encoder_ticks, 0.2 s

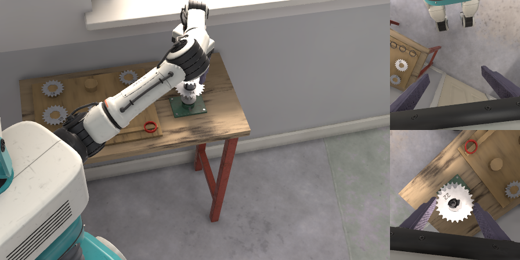R joints 41 126 -78 74 -53 70 -148, 100 -746 174, 1 1 -100, 100 6 1, 91. L joints 141 3 -106 79 -38 91 -111, 371 -37 394, 0 0 -100, 0 100 0, 128. Torso joints 332. Camera -546 211 1403, 32 -51 -80, -79 -61 7
2511,3477,1155,2895,1441,2848,360,91,3650,2083,841,2948,1613,3080,784,128,332

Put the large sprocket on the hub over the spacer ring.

2519,3467,1130,2894,1436,2824,356,79,3650,2082,841,2948,1612,3080,783,128,332
